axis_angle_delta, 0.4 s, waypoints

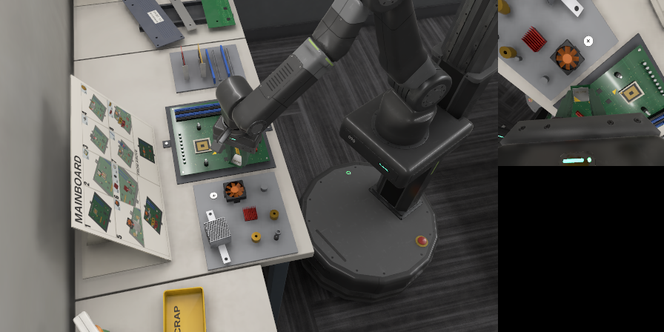R 527 -155 909, 0 0 -100, 47 -88 0, 29. Base. Camera 948 420 1882, -36 -45 -82, -79 61 1

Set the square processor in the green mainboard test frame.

position: 1.4 -5.8 -0.1; rotation: 0.00 -0.01 -1.00 25.2; gripper: 1.9
base: 0.0 0.0 0.0
